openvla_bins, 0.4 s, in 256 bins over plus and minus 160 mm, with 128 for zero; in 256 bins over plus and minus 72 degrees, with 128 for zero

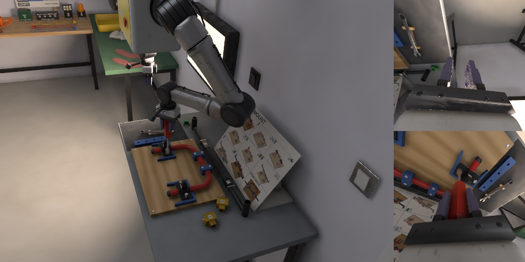R -128 -21 1386, -6 81 58, -89 -31 34, 29. L -263 -268 1693, -6 81 58, -9 -58 81, 28. Base. Camera 993, 6 -81 -58

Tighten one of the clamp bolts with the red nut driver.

128 128 128 127 137 134 0 128 128 128 128 128 128 75 128 128 128
